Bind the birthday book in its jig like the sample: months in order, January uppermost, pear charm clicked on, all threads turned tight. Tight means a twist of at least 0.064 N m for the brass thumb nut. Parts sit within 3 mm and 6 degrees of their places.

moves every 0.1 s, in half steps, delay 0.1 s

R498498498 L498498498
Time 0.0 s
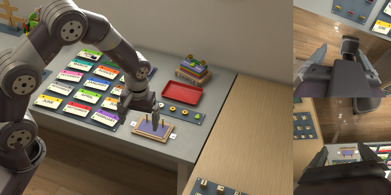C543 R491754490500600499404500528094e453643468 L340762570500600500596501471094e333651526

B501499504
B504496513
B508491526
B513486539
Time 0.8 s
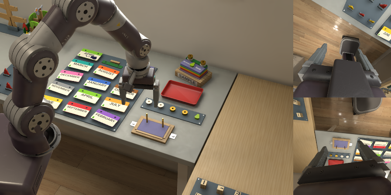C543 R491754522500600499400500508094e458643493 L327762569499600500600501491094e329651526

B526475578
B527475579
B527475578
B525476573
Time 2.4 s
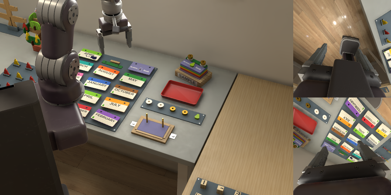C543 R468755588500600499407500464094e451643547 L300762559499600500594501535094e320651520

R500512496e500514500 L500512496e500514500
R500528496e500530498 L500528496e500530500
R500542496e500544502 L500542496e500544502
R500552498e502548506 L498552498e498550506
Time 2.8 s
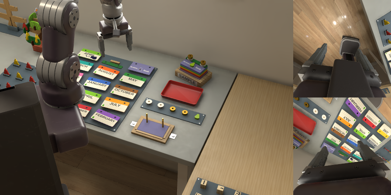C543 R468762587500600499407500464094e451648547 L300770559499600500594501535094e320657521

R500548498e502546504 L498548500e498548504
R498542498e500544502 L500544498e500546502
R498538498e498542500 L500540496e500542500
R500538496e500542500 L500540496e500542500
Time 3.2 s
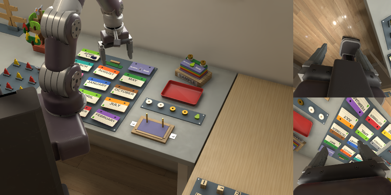C543 R468771587500600499407500464094e452658548 L300779559499600500594501535094e320666521

R500538498e500542500 L500538498e500542500
R500536498e498540498 L500536498e502540498
R500524498e496534494 L500524498e502532494
R500508498
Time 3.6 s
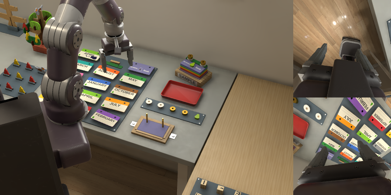C543 R468778587500600499407500464094e451666547 L300786559500600500594501535094e320674520

hold
hold
L500502498
hold
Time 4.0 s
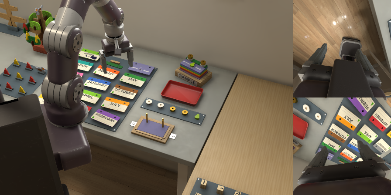C543 R468778587500600499407500464094e451666547 L300786559499600500594501535094e320675520

R496500500500498500474
R488502502500496500500
R476504509500490500500
R455510518500480500500
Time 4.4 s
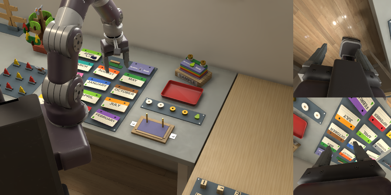C543 R465779588500600499408500461068e450667548 L300786559499600500594501535094e320675520

R437516529502470500500
R421520535502464500500
R412522538500462500500
R408522540500460502500
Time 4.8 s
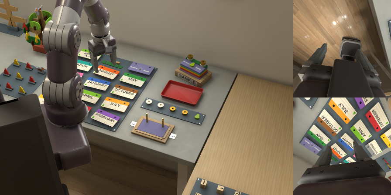C543 R450783596501600499420500440068e442670554 L300786559499600500594501535094e320675520

R406522540502458502500
R406524540502454502500
R408526540502452502500
R410532540502452502500
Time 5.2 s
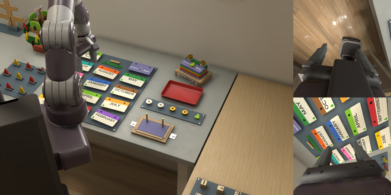C543 R429789605501600499447500415068e432676561 L300786559499600500594501535094e320674520

R416538539502454502500
R431544531502462502500
R447546522502472502500
R469538513502482502500
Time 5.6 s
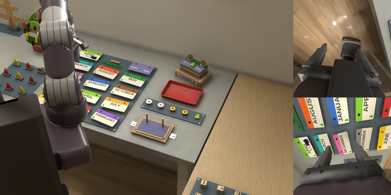C543 R415798612500600499469499405068e424685568 L299786559499600500594501535094e320674520

R486524505502488500500
R494512502
hold
R500500498
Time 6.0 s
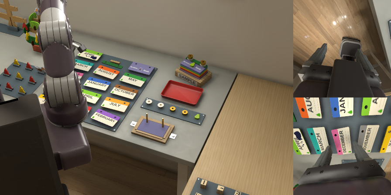C543 R414801612501600500473500404068e422689569 L300786559499600500594501535094e320674520

hold
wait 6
R500498496
hold
hold
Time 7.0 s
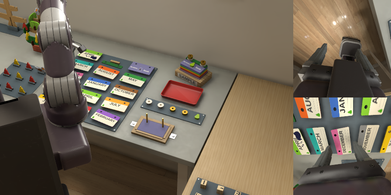C543 R414801612500600500473500404068e422688569 L300786559500600500594501535094e320674520

hold
R502510496500500502500
R504520494
R504526494
R502524496
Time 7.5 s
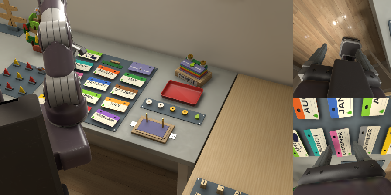C543 R415805611500600500473500404068e422691570 L300786559500600500594501535094e320674520

R502518496
R500508498
hold
hold
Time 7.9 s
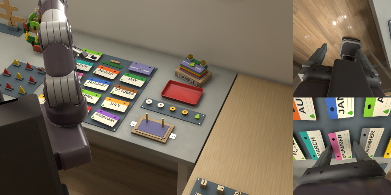C543 R415807611500600500473500404068e422692571 L300786559500600500594501535094e320674520

R500498498500500500484
hold
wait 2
R502496498500500500495
R502484498
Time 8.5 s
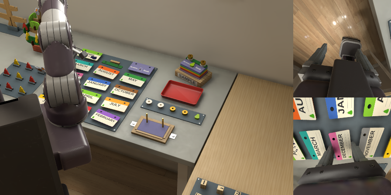C543 R415807611500600500473500404055e422692571 L300786559500600500594501535094e320674520

R504470496
R521456479 L500498498
R544450458
R567458437500504500500
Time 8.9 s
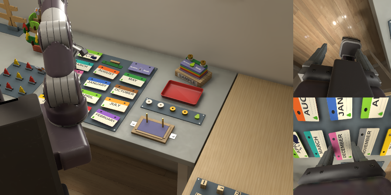C543 R419799607499600500473500404055e425685567 L299786559500600500594500535094e320674520

R581474423500506500500
R587486420498506498500
R589490420498506498500
R589492420
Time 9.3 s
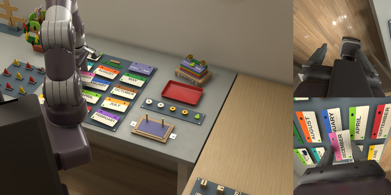C543 R436795592499600501469500405055e436676558 L300786559500600500594500535094e320675520

R590494416498504498500
R590494416498506498500
R589492418
R589492418498504498500
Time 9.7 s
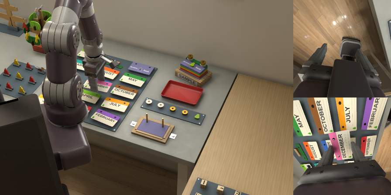C543 R454794575499600501466500406055e448671550 L300786559500600500594500535094e320675520

R589492418498504498500
R590494416498506498500
R590496416498506498500
R590496416498506498500
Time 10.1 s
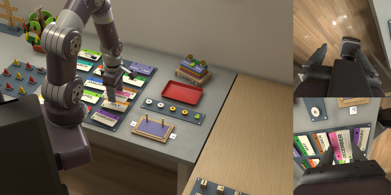C543 R470793561499600501463500407055e460669540 L300786559500600500594500535094e320675520

R588498416
R583500419498504498500
R575502429
R556502446498502498500
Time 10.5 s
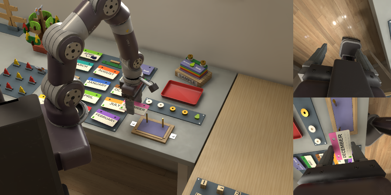C543 R489793543499600501460500408055e471670530 L300786559500600500594500535094e320675520

R536502463498502498500
R519500481
R508498492
hold
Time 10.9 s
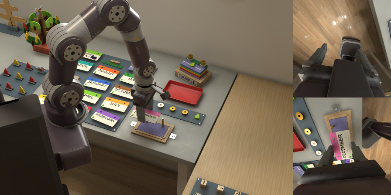C543 R494793539499600500460500408055e473670527 L300786559499600500594501535094e320675520

hold
R500500498
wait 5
R498498498
hold
R498498498
hold
